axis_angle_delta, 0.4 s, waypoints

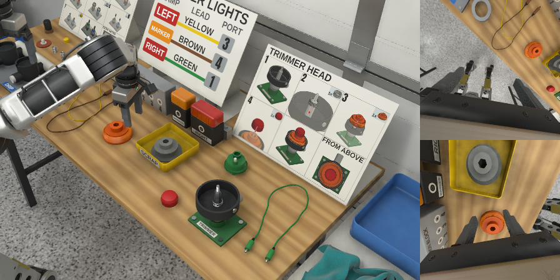R 455 -371 103, 0 0 -100, -99 12 0, 56. L 398 -66 296, 0 0 -100, 0 -100 0, 110. Camera -535 -872 981, 72 19 -67, 26 -97 0

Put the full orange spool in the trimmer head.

right position: 1.3 6.7 -2.2; rotation: 0.97 -0.23 -0.09 0.3
left position: 0.0 0.0 0.0
